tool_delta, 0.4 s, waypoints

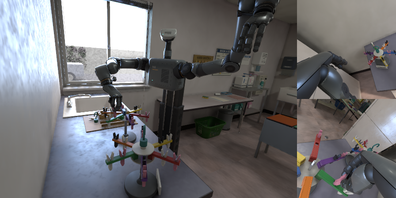R -174 298 786, -5 100 -4, 79 2 -61, 5, tips 17 37 123, 24 58 125, 6 58 125, -14 43 56. L 358 -44 567, 0 100 0, 65 0 76, 96, tips 17 13 122, 29 -106 123, 6 -107 125, -18 -107 121. Base. Camera 535, 2 28 96, 100 -6 0

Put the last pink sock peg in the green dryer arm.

R501499506500500500495t502511496i499493498m500494498r500500500 L500500500 B500500500
